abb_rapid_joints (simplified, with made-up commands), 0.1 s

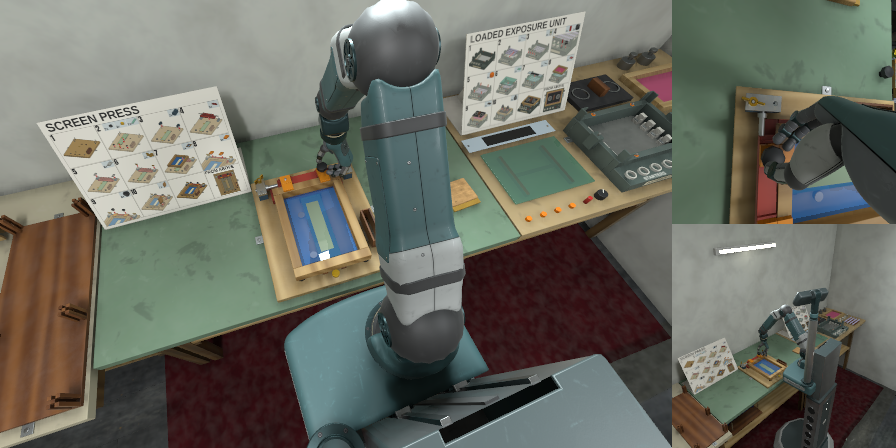R joints 6 36 105 39 127, 571 -31 77, 40 45 -80, -54 -59 -60, 26, tips 16 28 124, 24 68 125, 6 70 125. Torso joints 695. Base. Camera 3 149 766, 47 -18 -87, -35 -94 0
MoveAbsJ [5.5,36.2,105.3,38.7,126.8], v10, fine, tool0;
g_MoveTo 25.9;
Set_thumb [15.7,28.1,123.5];
Set_index [24.2,68.2,124.9];
Set_middle [6.2,69.8,125.0];
Set_torso [694.8];
Set_base [0.0,0.0,0.0];

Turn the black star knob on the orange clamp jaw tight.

MoveAbsJ [7.1,38.0,101.8,40.4,98.2], v150, fine, tool0;
g_MoveTo 34.8;
Set_thumb [15.8,23.6,123.9];
Set_index [23.7,72.8,125.2];
Set_middle [6.1,72.6,125.0];
Set_base [-0.2,0.0,0.0];
